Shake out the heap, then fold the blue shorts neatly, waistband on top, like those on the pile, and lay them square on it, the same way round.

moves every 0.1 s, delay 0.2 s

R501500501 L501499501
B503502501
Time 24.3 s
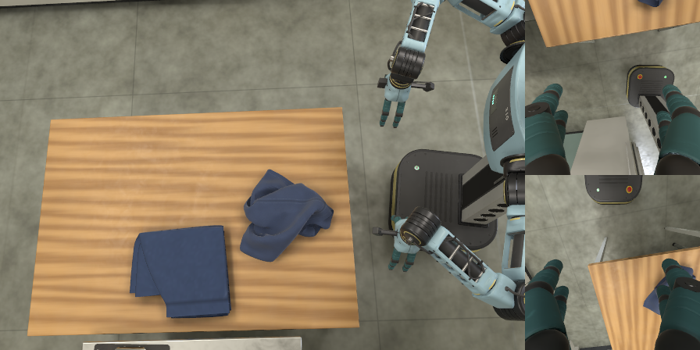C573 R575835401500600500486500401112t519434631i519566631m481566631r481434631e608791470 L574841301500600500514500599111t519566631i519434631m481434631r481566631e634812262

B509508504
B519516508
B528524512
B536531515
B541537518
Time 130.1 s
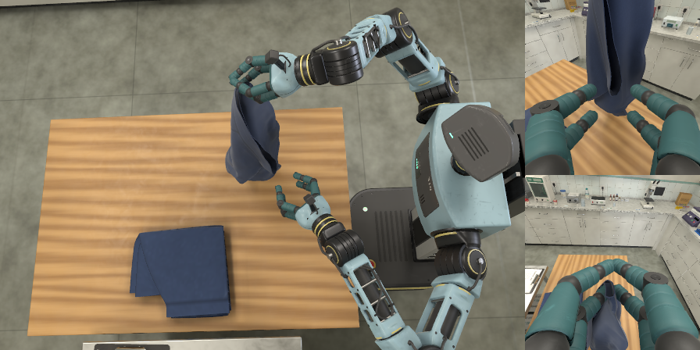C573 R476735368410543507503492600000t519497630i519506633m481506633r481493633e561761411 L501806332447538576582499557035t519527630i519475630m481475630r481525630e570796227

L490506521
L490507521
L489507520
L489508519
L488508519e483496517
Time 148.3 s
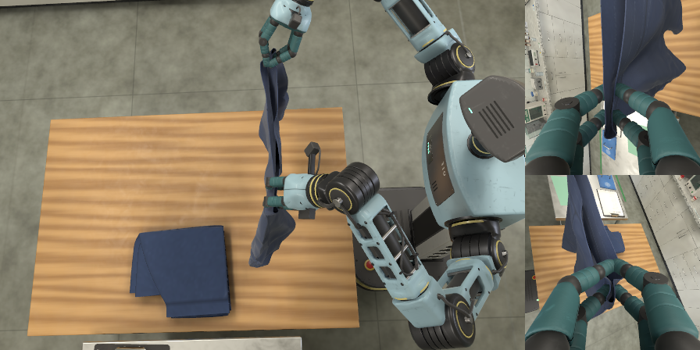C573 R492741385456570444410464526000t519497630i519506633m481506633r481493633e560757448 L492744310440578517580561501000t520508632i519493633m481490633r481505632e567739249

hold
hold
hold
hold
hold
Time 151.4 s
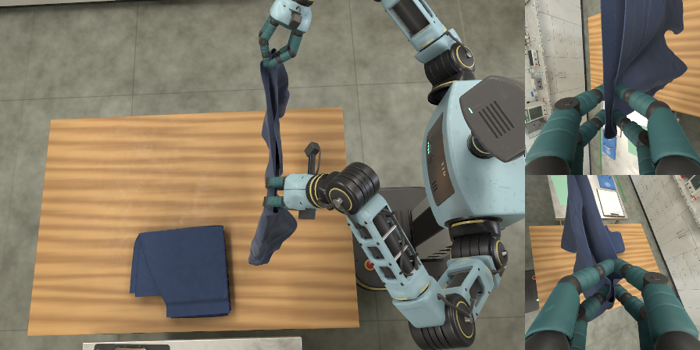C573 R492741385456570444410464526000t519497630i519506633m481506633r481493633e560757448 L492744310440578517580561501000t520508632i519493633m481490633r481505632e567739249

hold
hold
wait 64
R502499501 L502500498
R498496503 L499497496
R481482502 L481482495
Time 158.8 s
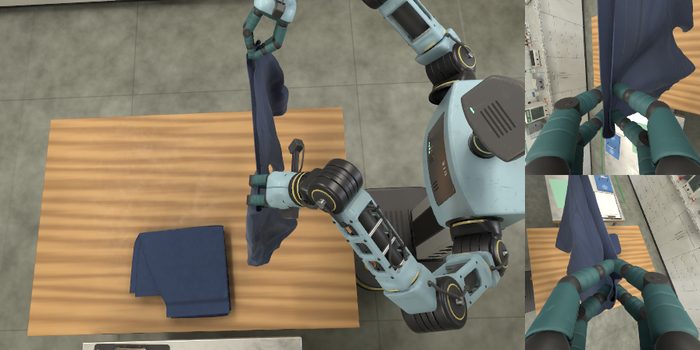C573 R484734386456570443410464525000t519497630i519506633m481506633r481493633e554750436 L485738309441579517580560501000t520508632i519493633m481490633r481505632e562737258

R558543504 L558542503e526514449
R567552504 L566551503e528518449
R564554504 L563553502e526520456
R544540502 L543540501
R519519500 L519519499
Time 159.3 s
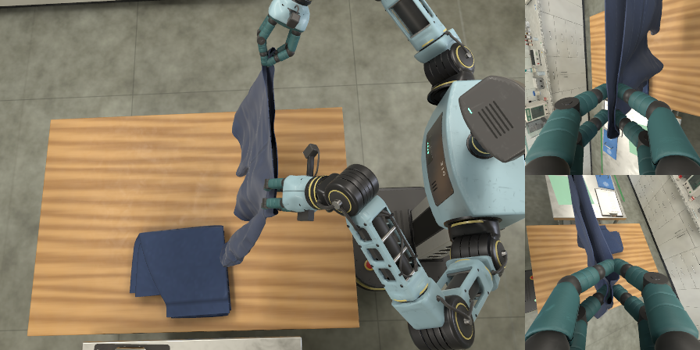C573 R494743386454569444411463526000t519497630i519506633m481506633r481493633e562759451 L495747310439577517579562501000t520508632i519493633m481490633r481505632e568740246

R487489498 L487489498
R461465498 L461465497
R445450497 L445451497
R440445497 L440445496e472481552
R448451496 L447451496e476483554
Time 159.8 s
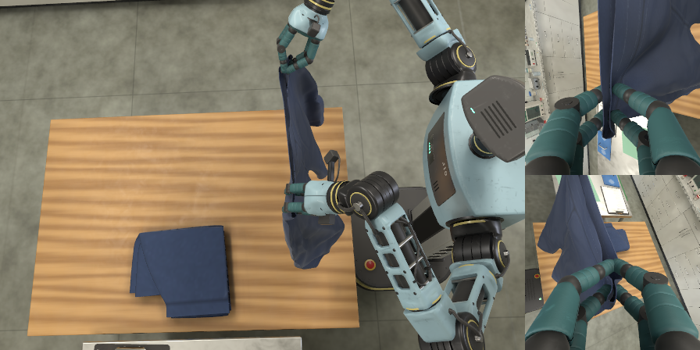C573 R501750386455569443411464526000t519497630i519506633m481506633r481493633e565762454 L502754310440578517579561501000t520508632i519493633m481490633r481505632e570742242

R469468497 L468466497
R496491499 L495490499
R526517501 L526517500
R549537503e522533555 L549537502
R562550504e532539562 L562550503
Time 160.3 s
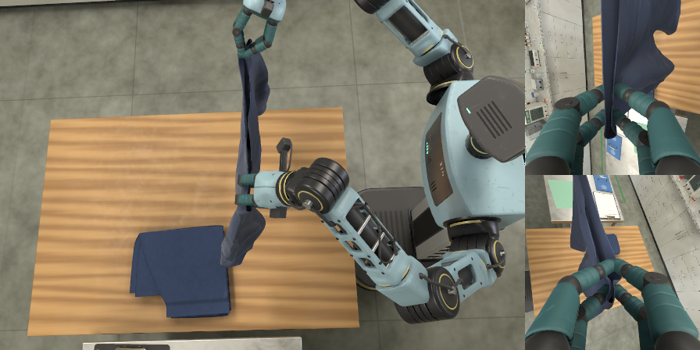C573 R479732386457570443410465525000t519497630i519506633m481506633r481493633e554749434 L480736309441579517580559501000t520508632i519493633m481490633r481505632e562736260

R566556504e538539556 L565554503
R553546502 L553545501
R532528501 L532527500
R500500499 L500500498
R470474498 L470474497
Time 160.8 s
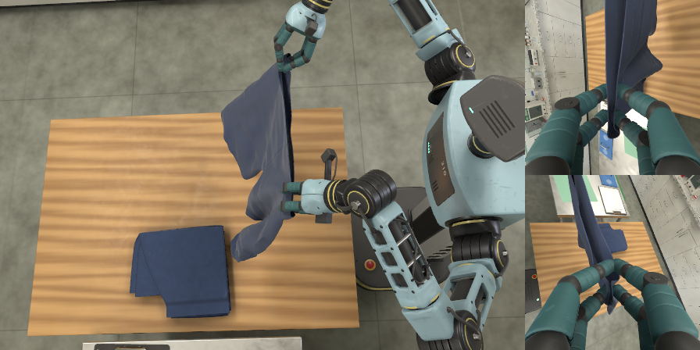C573 R499749386454569444411463527000t519497630i519506633m481506633r481493633e567764457 L500752310439577517578562501000t520508632i519493633m481490633r481505632e571743240

R449455497 L449456496e478483536
R441447497 L440447496e474480548
R442446497 L441446496e473482557
R461460497 L460459497e480488545
R484480498 L483479498
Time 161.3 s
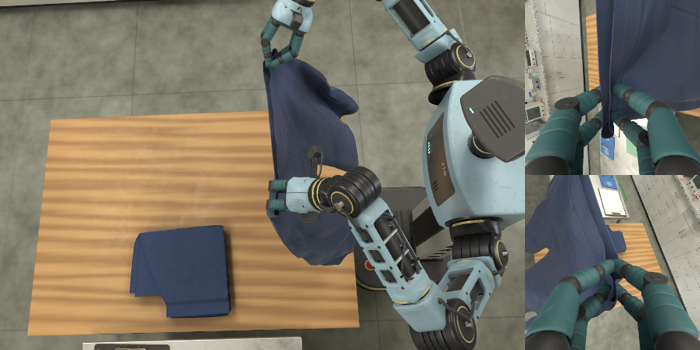C573 R490741386457570443410465525000t519497630i519506633m481506633r481493633e559757447 L491745309441579517580560501000t520508632i519493633m481490633r481505632e566739249

R515507500 L515507500
R541530502 L541530502
R558547504e528539561 L558546503
R565554504e536540559 L565553503e528519450
R560552503e537534547 L560550502e526518460
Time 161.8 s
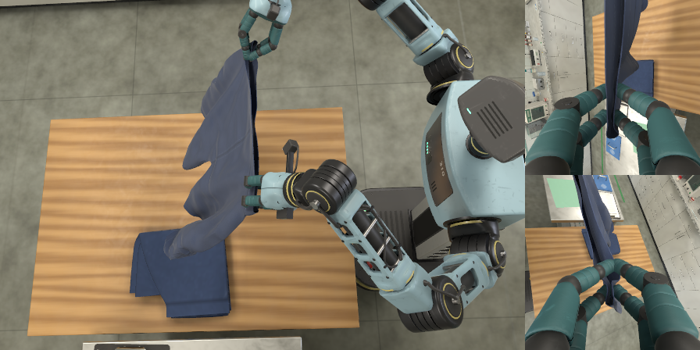C573 R482734386456570443410464525000t519497630i519506633m481506633r481493633e556753441 L483738309441579517580560501000t520507632i519492633m481490633r481505632e564738254

R541535502 L540535500e517512475
R514511500 L513510499
R477476499 L477476498
R456457497 L456457497
R462464498 L462464497
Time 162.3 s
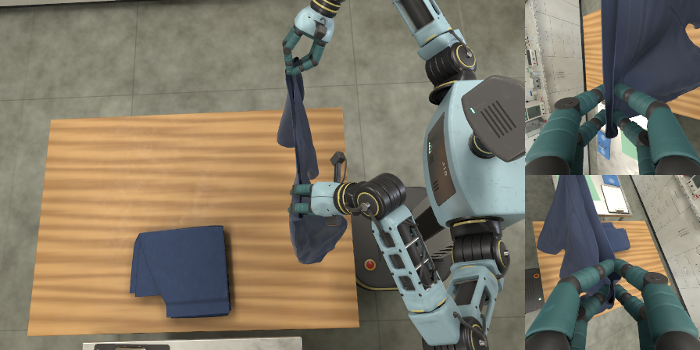C573 R504752386454569444411463527000t519497630i519506633m481505633r481493633e569765458 L505756310439577517578562501000t520507632i519492633m481490633r481505632e572744239

R481481498t500527481 L480480498
hold
hold
hold
hold
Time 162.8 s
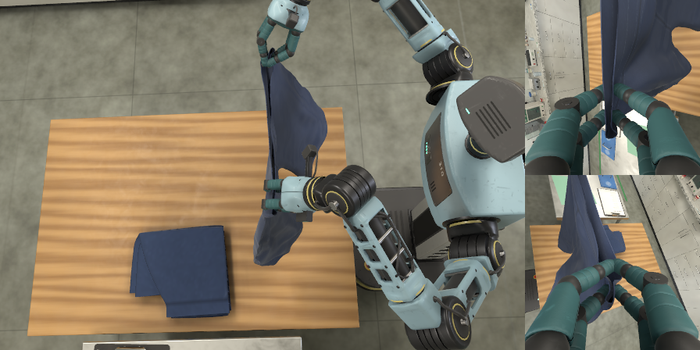C573 R491742386457570443410465525000t519497630i519506633m481505633r481493633e560757448 L492745309441579517580560501000t520507632i519492633m481490633r481505632e567740248

hold
hold
hold
hold
hold
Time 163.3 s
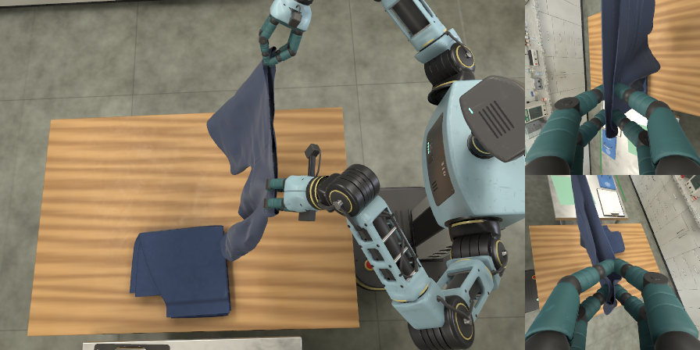C573 R492741386456570443410464526000t519497630i519506633m481505633r481493633e560758448 L492745309440578517580561501000t520507632i519492633m481490633r481505632e567740248

hold
hold
L500500499
hold
hold
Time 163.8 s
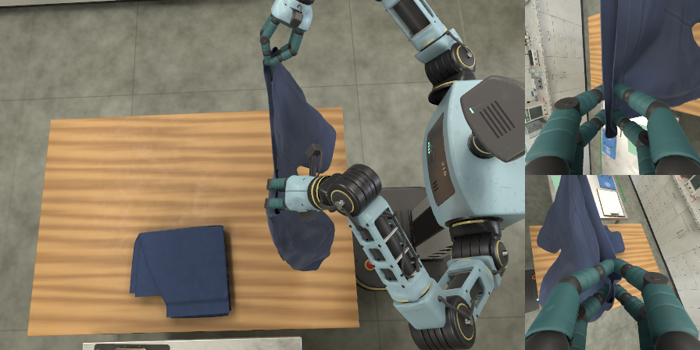C573 R492741386456570443410464526000t519497630i519506633m481505633r481493633e560758448 L493744309440578517579561501000t520507632i519492633m481490633r481505632e567740248

hold
hold
R502499500
hold
hold
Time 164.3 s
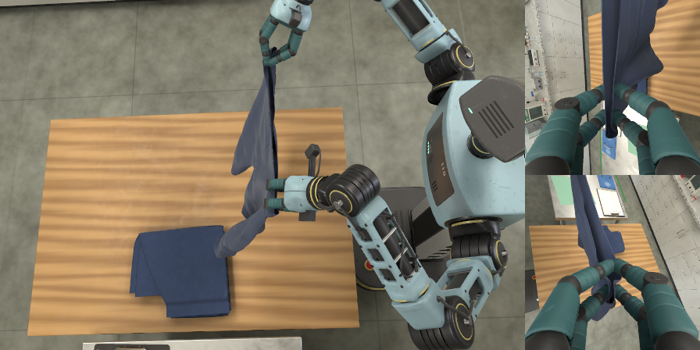C573 R492741386456570443410464526000t519497630i519506633m481505633r481493633e560758448 L493745309440578517579561501000t520507632i519492633m481490633r481505632e567740248

hold
hold
hold
hold
hold
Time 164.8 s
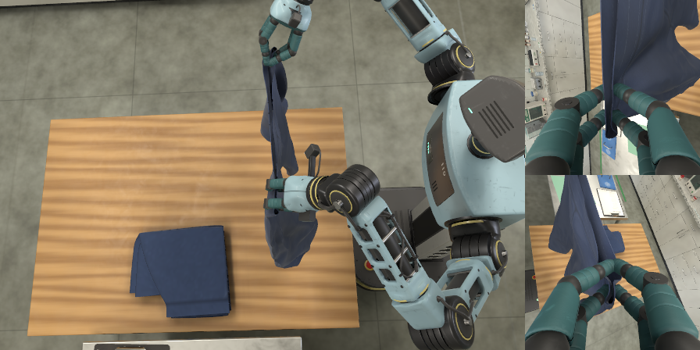C573 R492741386456570443410464526000t519497630i519506633m481505633r481493633e560758448 L492745309440578517580561501000t520507632i519492633m481490633r481505632e567740248

hold
hold
hold
hold
hold
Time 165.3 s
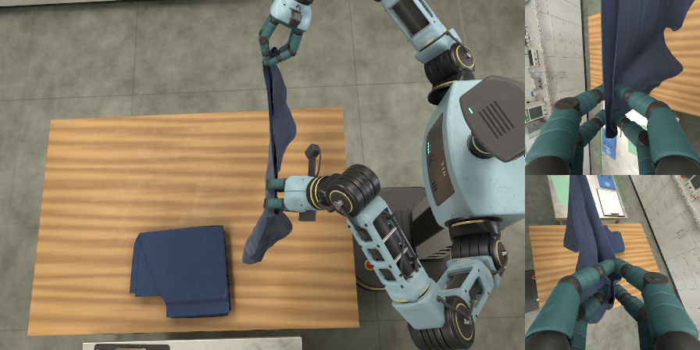C573 R492741386456570443410464526000t519497630i519506633m481505633r481493633e560758448 L492745309440578517579561501000t520507632i519492633m481490633r481505632e567740248

hold
hold
hold
hold
hold
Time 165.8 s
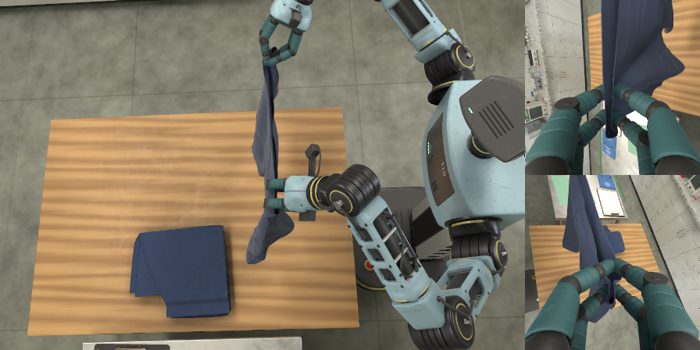C573 R492741386456570443410464526000t519497630i519506633m481505633r481493633e560758448 L493745309440578517579561501000t520507632i519492633m481490633r481505632e567740248

hold
hold
hold
hold
hold
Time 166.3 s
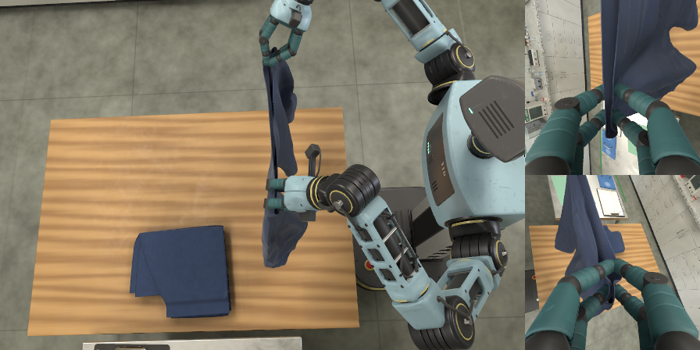C573 R492741386456570443410464526000t519497630i519506633m481505633r481493633e560758448 L493745309440578517579561501000t520507632i519492633m481490633r481505632e567740248

hold
hold
hold
hold
hold
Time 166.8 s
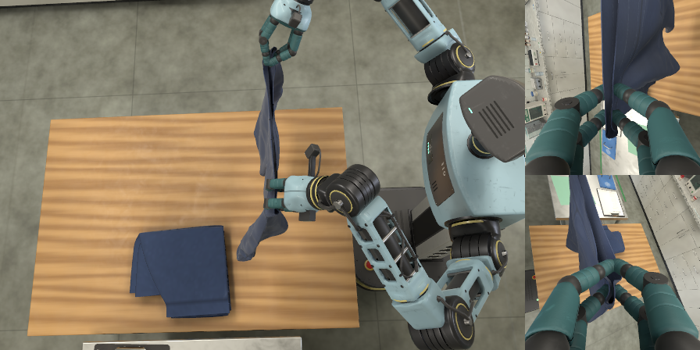C573 R492741386456570443410464526000t519497630i519506633m481505633r481493633e560758448 L492745309440578517579561501000t520507632i519492633m481490633r481505632e567740248

hold
hold
hold
hold
hold
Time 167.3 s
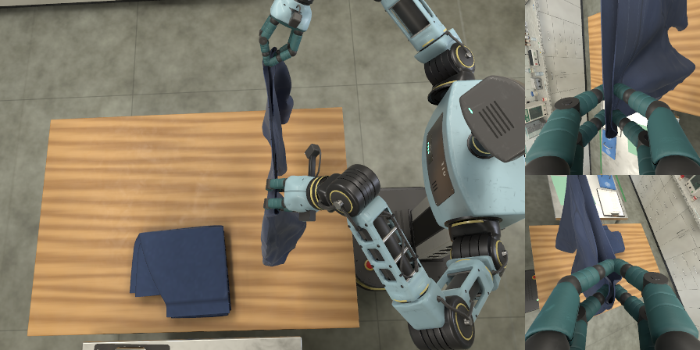C573 R492741386456570443410464526000t519497630i519506633m481505633r481493633e560758448 L493745309440578517579561501000t520507632i519492633m481490633r481505632e567740248

hold
hold
hold
hold
hold
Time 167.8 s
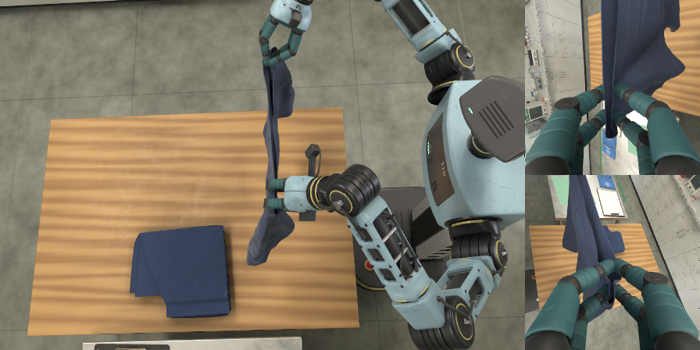C573 R492741386456570443410464526000t519497630i519506633m481505633r481493633e560758448 L492745309440578517579561501000t520507632i519492633m481490633r481505632e567740248

hold
hold
hold
hold
hold
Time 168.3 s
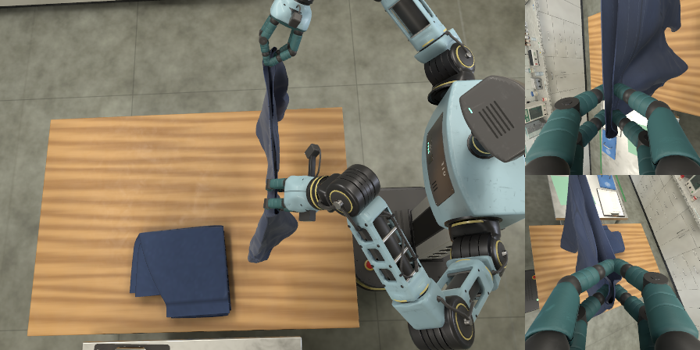C573 R492741386456570443410464526000t519497630i519506633m481505633r481493633e560758448 L492745309440578517579561501000t520507632i519492633m481490633r481505632e567740248

hold
hold
hold
hold
hold
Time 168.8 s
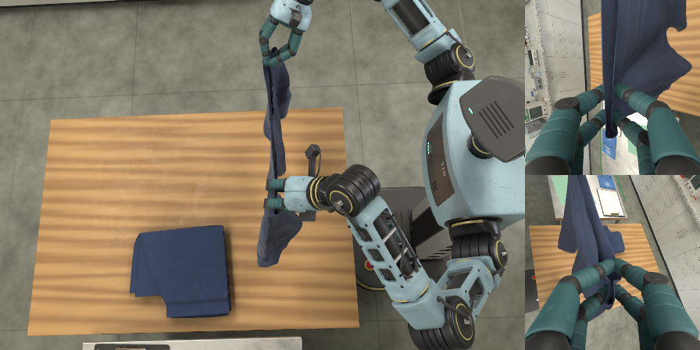C573 R492741386456570443410464526000t519497630i519506633m481505633r481493633e560758448 L493745309440578517579561501000t520507632i519492633m481490633r481505632e567740248

hold
hold
hold
hold
hold
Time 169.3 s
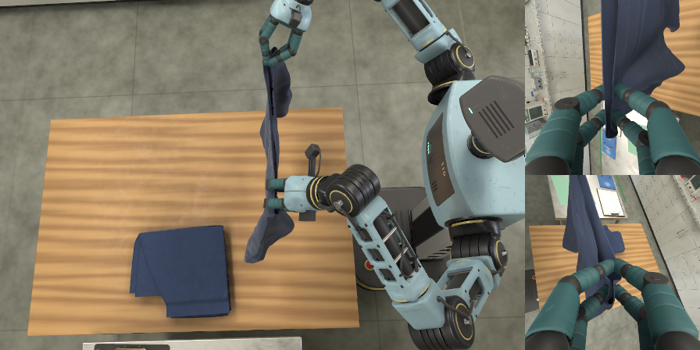C573 R492741386456570443410464526000t519497630i519506633m481505633r481493633e560758448 L492745309440578517579561501000t520507632i519492633m481490633r481505632e567740248

hold
hold
hold
hold
hold
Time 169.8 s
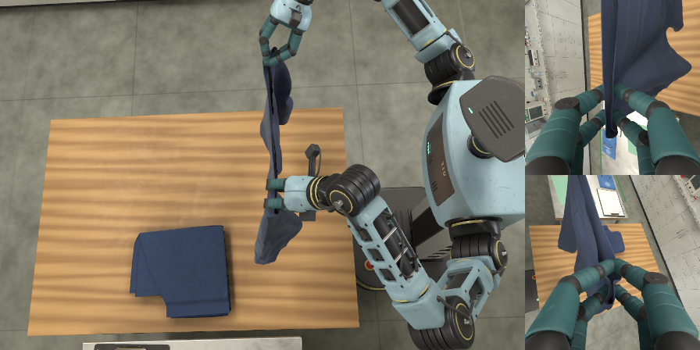C573 R492741386456570443410464526000t519497630i519506633m481505633r481493633e560758448 L493745309440578517579561501000t520507632i519492633m481490633r481505632e567740248

hold
hold
hold
hold
hold
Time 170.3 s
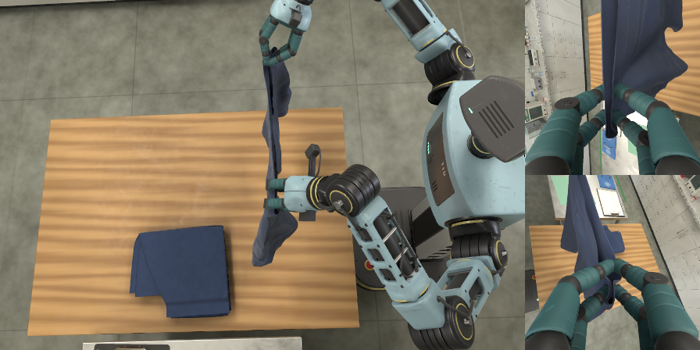C573 R492741386456570443410464526000t519497630i519506633m481505633r481493633e560758448 L492745309440578517579561501000t520507632i519492633m481490633r481505632e567740248

hold
hold
hold
hold
hold
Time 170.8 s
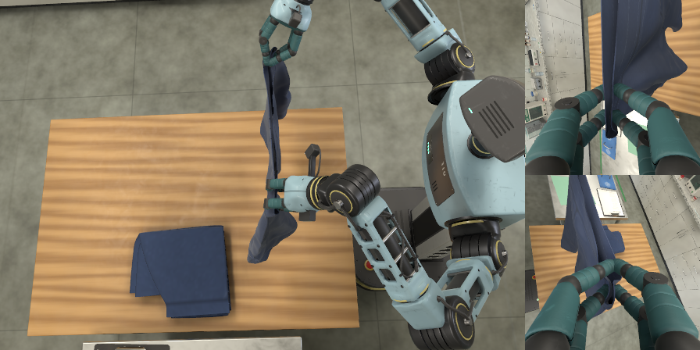C573 R492741386456570443410464526000t519497630i519506633m481505633r481493633e560758448 L492745309440578517579561501000t520507632i519492633m481490633r481505632e567740248

hold
hold
hold
hold
hold
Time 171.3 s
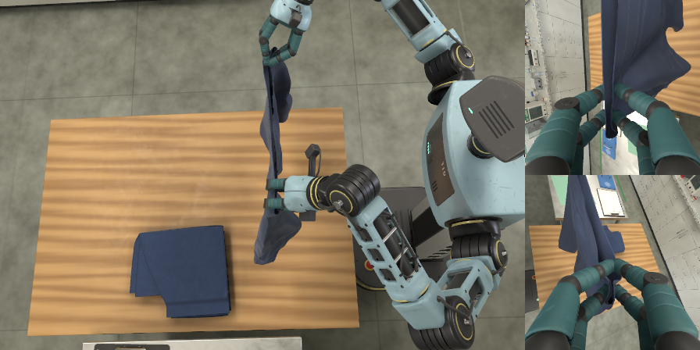C573 R492741386456570443410464526000t519497630i519506633m481505633r481493633e560758448 L493745309440578517579561501000t520507632i519492633m481490633r481505632e567740248

hold
hold
hold
hold
hold
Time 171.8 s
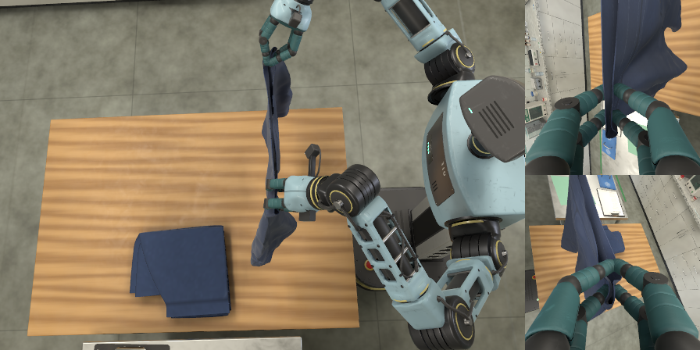C573 R492741386456570443410464526000t519497630i519506633m481505633r481493633e560758448 L492745309440578517579561501000t520507632i519492633m481490633r481505632e567740248

hold
hold
hold
hold
hold
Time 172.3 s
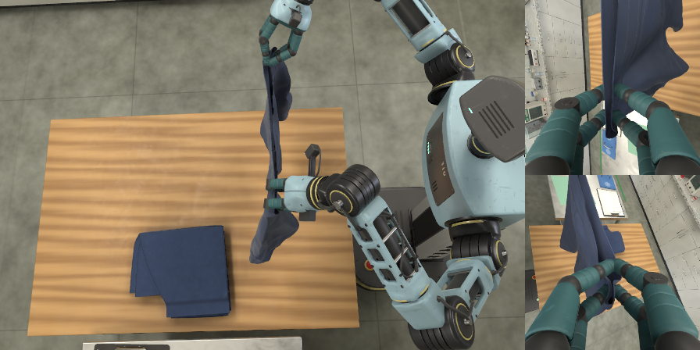C573 R492741386456570443410464526000t519497630i519506633m481505633r481493633e560758448 L492745309440578517579561501000t520507632i519492633m481490633r481505632e567740248

hold
hold
hold
hold
hold
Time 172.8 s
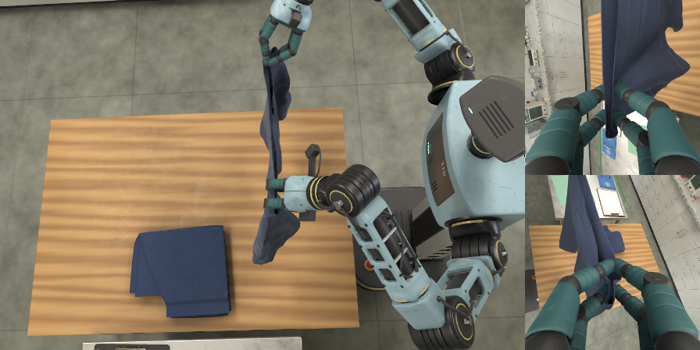C573 R492741386456570443410464526000t519497630i519506633m481505633r481493633e560758448 L492745309440578517579561501000t520507632i519492633m481490633r481505632e567740248

hold
hold
hold
hold
hold
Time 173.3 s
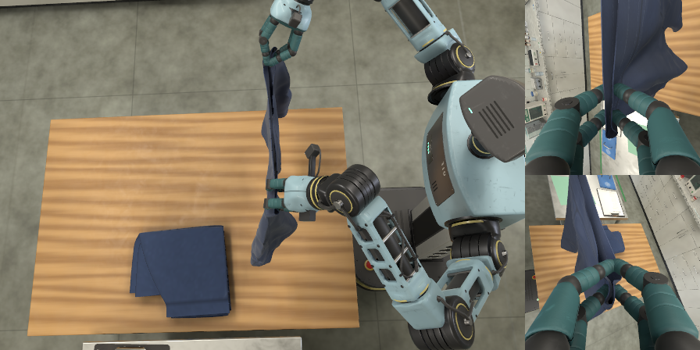C573 R492741386456570443410464526000t519497630i519506633m481505633r481493633e560758448 L492745309440578517579561501000t520507632i519492633m481490633r481505632e567740248

hold
hold
hold
hold
hold
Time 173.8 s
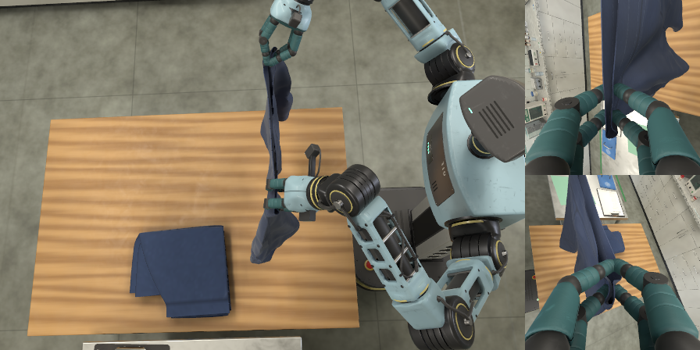C573 R492741386456570443410464526000t519497630i519506633m481505633r481493633e560758448 L492745309440578517579561501000t520507632i519492633m481490633r481505632e567740248

hold
hold
hold
hold
hold
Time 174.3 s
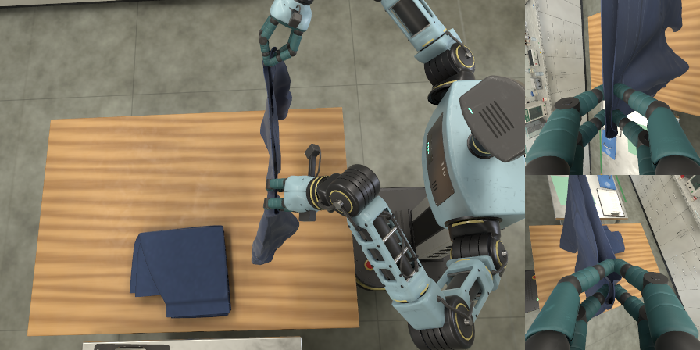C573 R492741386456570443410464526000t519497630i519506633m481505633r481493633e560758448 L492745309440578517579561501000t520507632i519492633m481490633r481505632e567740248

hold
hold
hold
hold
hold
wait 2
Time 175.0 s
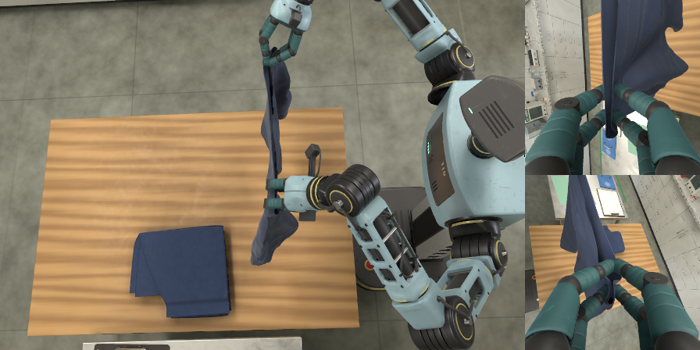C573 R492741386456570443410464526000t519497630i519506633m481505633r481493633e560758448 L492745309440578517579561501000t520507632i519492633m481490633r481505632e567740248

hold
hold
hold
hold
hold
hold
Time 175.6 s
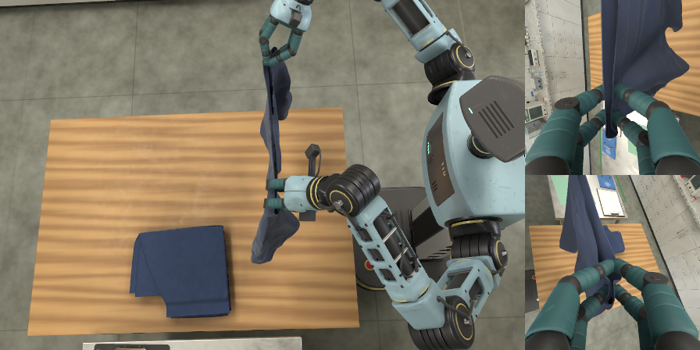C573 R492741386456570443410464526000t519497630i519506633m481505633r481493633e560758448 L492745309440578517579561501000t520507632i519492633m481490633r481505632e567740248

hold
hold
hold
hold
hold
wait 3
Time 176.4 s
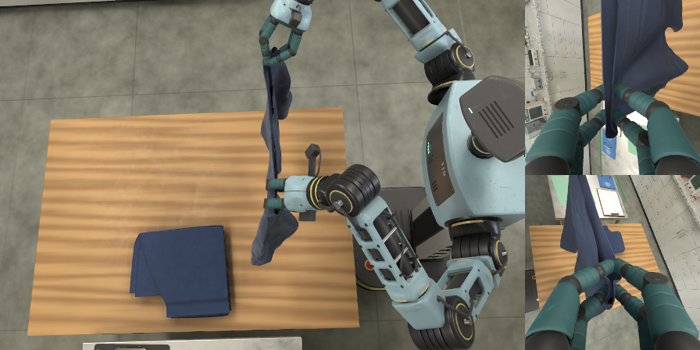C573 R492741386456570443410464526000t519497630i519506633m481505633r481493633e560758448 L492745309440578517579561501000t520507632i519492633m481490633r481505632e567740248

hold
hold
hold
hold
hold
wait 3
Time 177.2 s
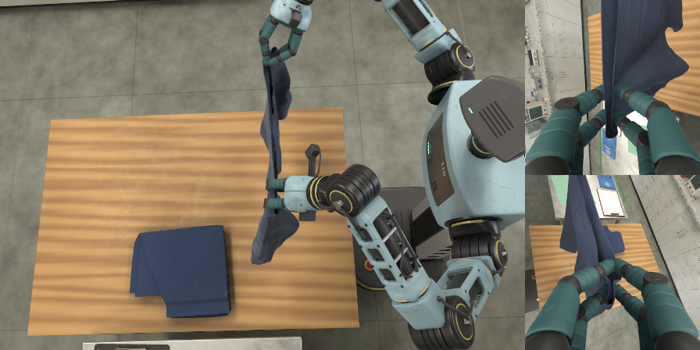C573 R492741386456570443410464526000t519497630i519506633m481505633r481493633e560758448 L492745309440578517579561501000t520507632i519492633m481490633r481505632e567740248

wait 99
R493500500501500502500 L497500500500499502500
R483501501502500505500 L491501501499498504500
R470504502503500509500 L482503502499496507500e497498505
R460506502504499512500 L475505502498495510500
R454509502504499514500 L471508503498493511500
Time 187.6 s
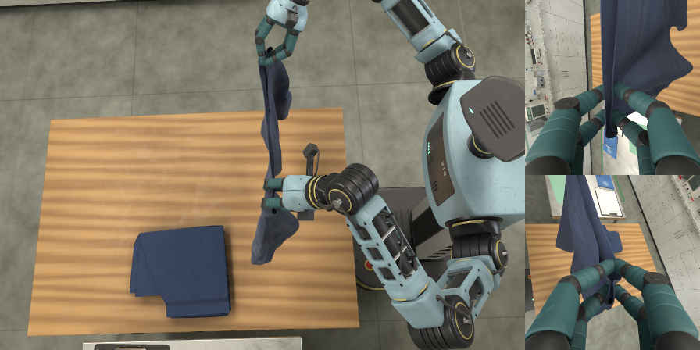C573 R488742386454569444411461525000t519497630i519506633m481505633r481493633e559758447 L491745310438577516578563502000t520507632i519492633m481490633r481505632e566740248

R452512501505499515500 L469510502497493512500
R452514500505500516500e489506490 L469512502497493512500
R452515499505500516500 L468514502497493513500
R453516498505500517500 L467515502497493513500
R454517497504499517500 L466517502497493513500e487503513
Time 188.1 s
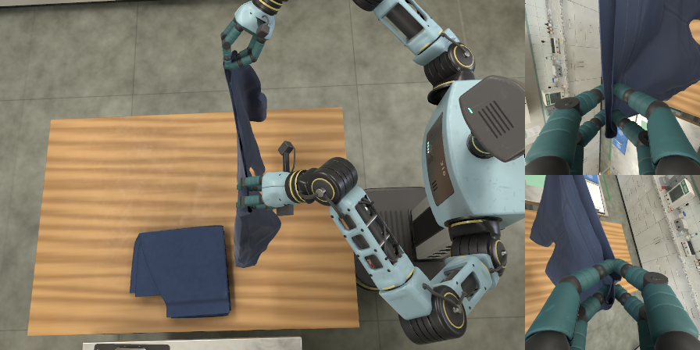C573 R468746388442563448420443520000t519497630i519506633m481505632r481493633e554760443 L477749311426567507567574507000t520507632i519492633m481490633r481505632e564740252

R454519497504499517500 L465518501497492513500e487503514
R454521496504500517500 L465520501497493513500e485505515
R455523495503504515500 L464521499497495513500e483509513
R457524493501507513500 L463523497497498512500e482513511
R459527491499509511500 L463526493498499511500e482516508
